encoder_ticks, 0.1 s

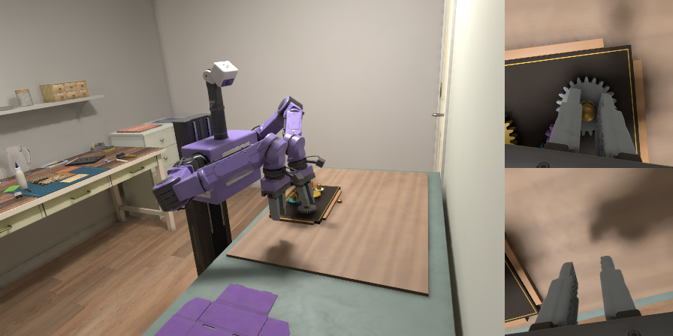R joints 98 58 102 98 -31 -138 -87, 503 -288 900, 0 0 -100, 2 -100 0, 27. L joints 129 -6 60 77 -33 -77 -99, 512 -102 863, 24 -4 -97, -16 -99 0, 20. Torso joints 557. Base. Camera 1012 -1064 1356, -58 76 -31, 81 57 -11
3163,2707,3206,3162,1698,482,1054,27,3518,1982,2728,2923,1675,1171,923,20,557,0,0,2048

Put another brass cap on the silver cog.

3163,2707,3206,3162,1698,482,1054,27,3518,1981,2728,2922,1675,1171,923,26,557,0,0,2048
